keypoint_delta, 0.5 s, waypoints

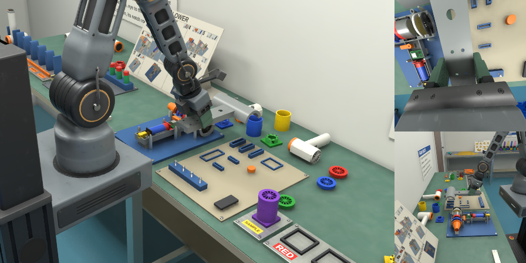R 33 650 1279, 30 91 27, 65 1 -76, 50. Base. Camera 787, 2 48 88, 100 -4 0

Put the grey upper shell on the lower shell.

R383513583507501492497499502
